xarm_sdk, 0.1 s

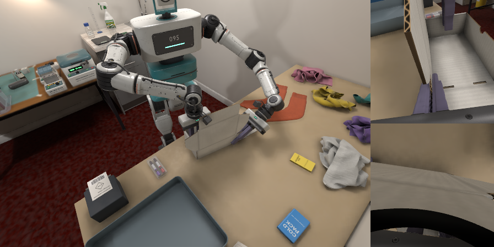R 489 -58 59, 0 0 -100, 4 -100 0, 22. L 549 113 20, 3 -80 -60, -100 -4 0, 2. Base. Camera 945 -246 676, -67 21 -71, 38 92 -8
right.set_servo_cartesian([488.8, -58.1, 58.7, -180.0, -0.1, 2.4])
right.set_gripper_position(144)
left.set_servo_cartesian([548.9, 113.1, 20.3, 179.9, -53.2, -87.7])
left.set_gripper_position(16)
base.move(0.0, 0.0, 0.0)

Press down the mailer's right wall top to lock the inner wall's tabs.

right.set_servo_cartesian([488.5, -56.0, 70.5, -180.0, -0.2, 2.3])
right.set_gripper_position(145)
left.set_servo_cartesian([549.4, 114.7, 19.7, 180.2, -53.0, -87.9])
left.set_gripper_position(0)
